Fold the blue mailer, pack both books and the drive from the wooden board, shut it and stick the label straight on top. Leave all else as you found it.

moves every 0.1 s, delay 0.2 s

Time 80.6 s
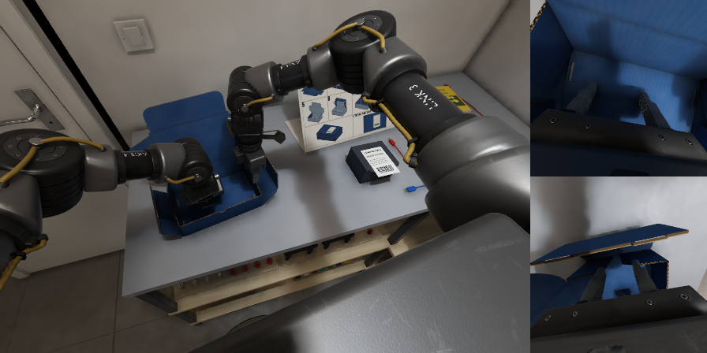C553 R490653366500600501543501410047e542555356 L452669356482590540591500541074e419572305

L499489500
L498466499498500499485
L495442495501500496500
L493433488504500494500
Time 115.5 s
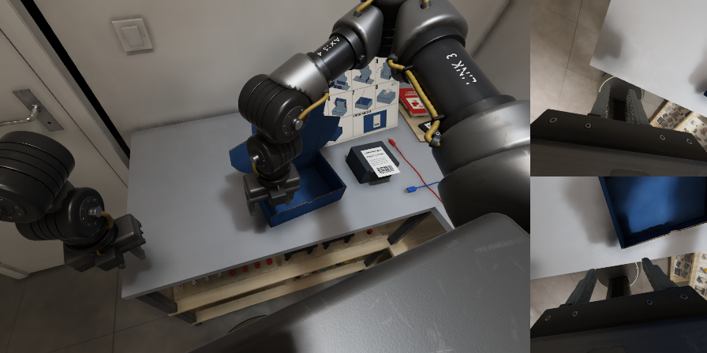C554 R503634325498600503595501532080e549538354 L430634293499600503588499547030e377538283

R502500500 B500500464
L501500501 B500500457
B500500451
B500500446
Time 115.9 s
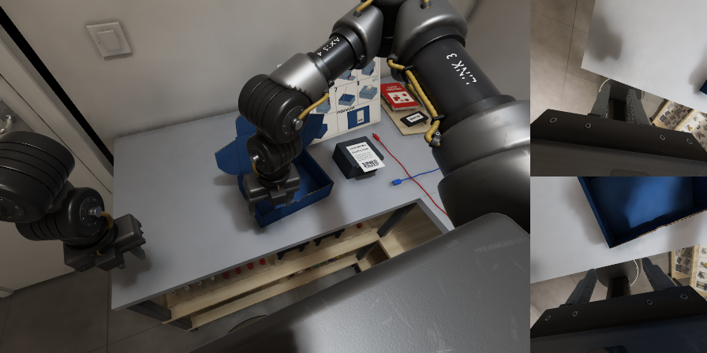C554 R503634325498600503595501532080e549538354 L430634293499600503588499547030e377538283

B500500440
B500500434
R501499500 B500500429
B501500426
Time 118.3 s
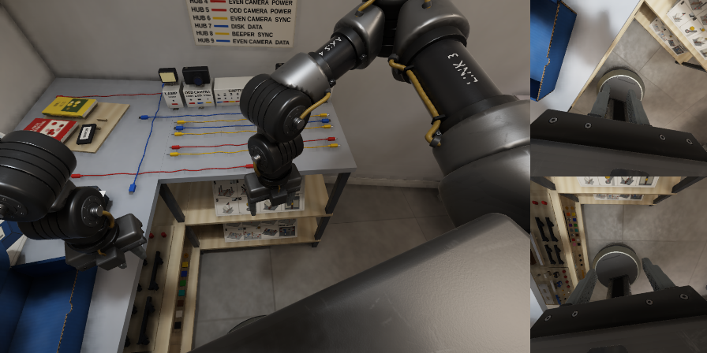C554 R504634325498600503595501531080e549538354 L430634293499600503588500547030e377538284

L499500499 B500500462
R499500500500499500500 B500500469
B500500476
B500500484
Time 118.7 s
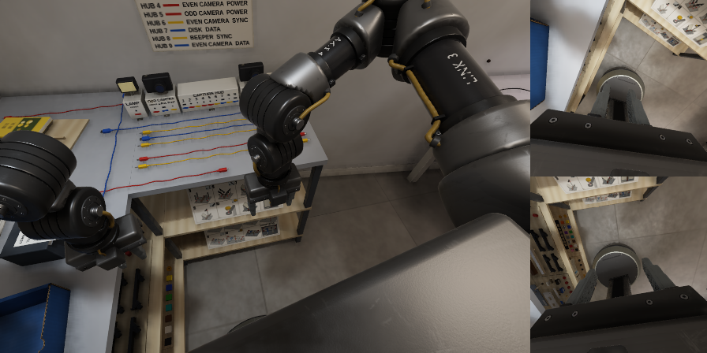C554 R504634325498600503595501531080e549538354 L430634293499600503588500547030e377538284

R499499500 L499500499 B500501491
hold
hold
hold
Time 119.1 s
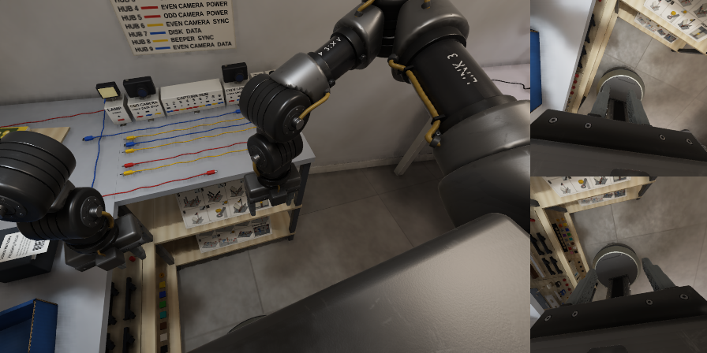C554 R504634325498600503595501532080e549538354 L430634293499600503588500547030e377538283

hold
hold
B502500499
B510500497
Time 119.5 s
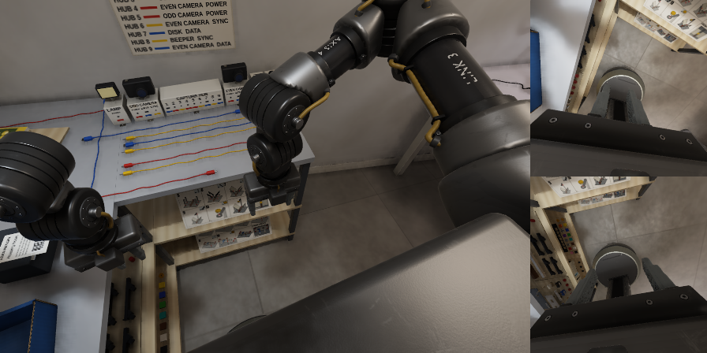C554 R503634325498600503595501532080e549538354 L430634293499600503588500547030e377538283

B522500492
B534500487
B546499480
B555498477
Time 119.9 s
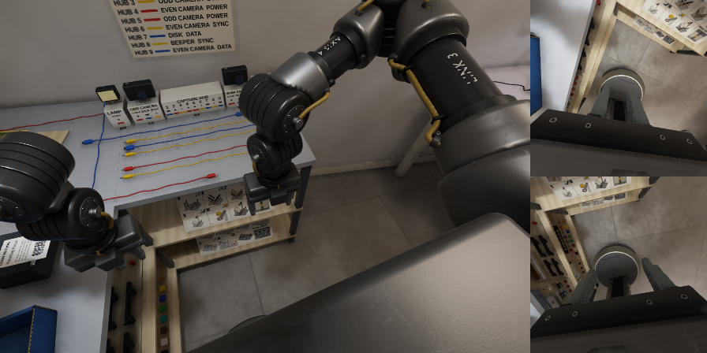C553 R503633325498600503595501532080e549538355 L430633293499600504588499547030e376538285

R501501502 B563498476
B567498477
B569498477
B569498476
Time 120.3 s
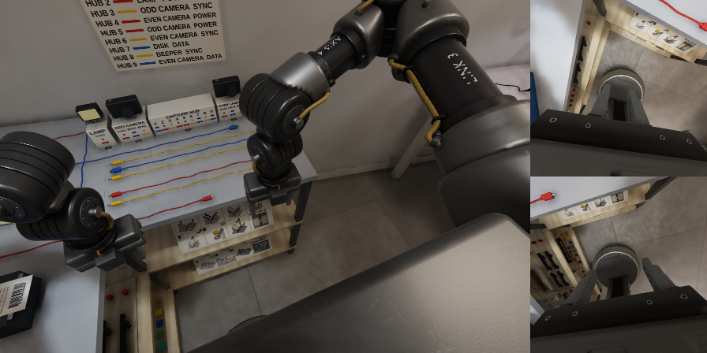C554 R503634325498600503595501532080e550538351 L430634293499600503588500547030e377538279

B566498478
B561498480
B553499483
R500499498 B543499487
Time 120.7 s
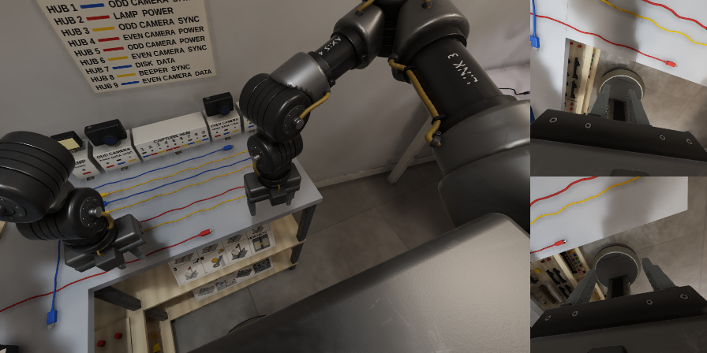C554 R504634325498600503595501532080e550538350 L430634293499600503588500547030e378538279

B532499490
B520499494
hold
hold
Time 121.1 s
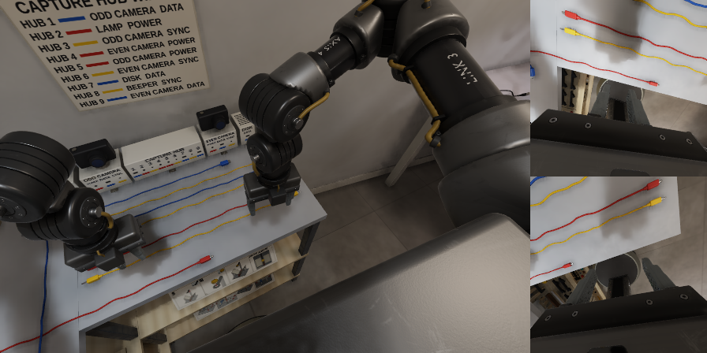C554 R504634324498600502595501532080e550538352 L430634292499600503588500547030e378538281

hold
hold
hold
hold
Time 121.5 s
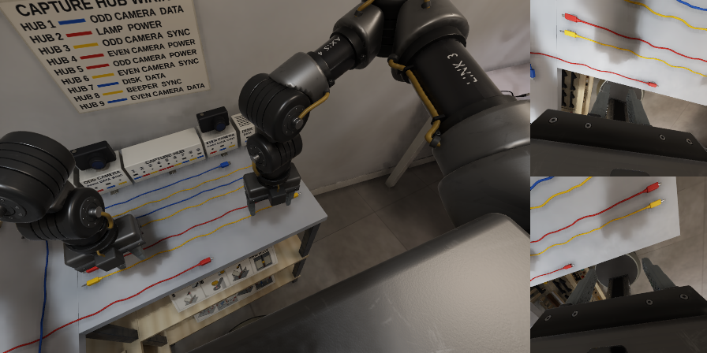C554 R503633325498600503595501532080e549538354 L430634293499600503588500547030e377538284

hold
hold
B500500500
B500500502
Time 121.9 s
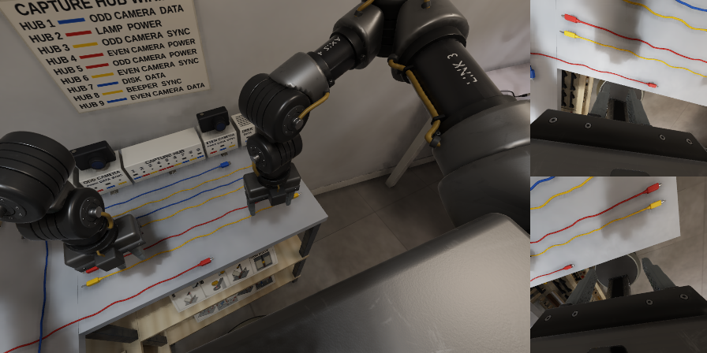C554 R503634325498600503595501532080e549538353 L430634293499600503588500547030e377538283

B500500507
B500500514
B501500521
B501500527
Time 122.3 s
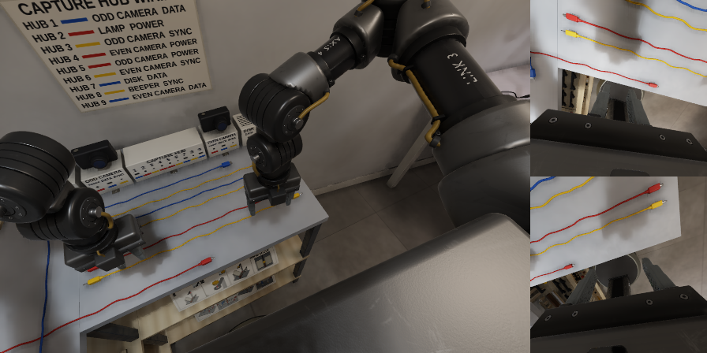C554 R503634325498600503595501532080e550538353 L430634293499600503588500547030e377538284

L499500499 B501500533
R499500500 B500500539
B501500546
B501500551
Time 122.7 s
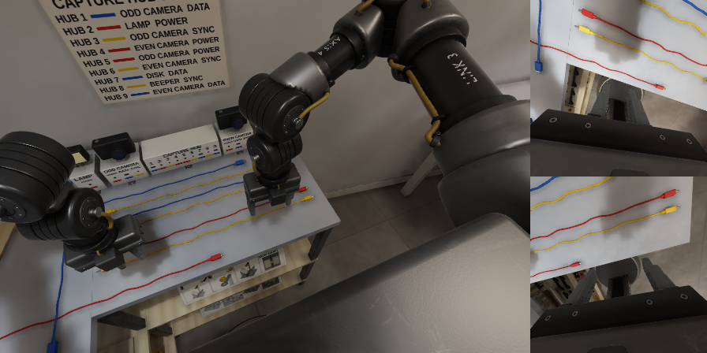C554 R503634325498600503595501532080e549538354 L430634293499600503588500547030e377538283

L499500499 B501500557
R499500500 B501500562
B502500566
B502500571
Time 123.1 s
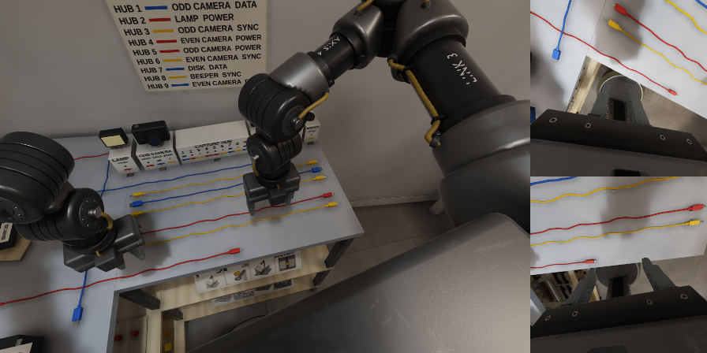C554 R503634325498600503595501532080e552538352 L430634293499600503588500547030e378538286

B501500575
B501500580
R499499499 B502500581
B502500584
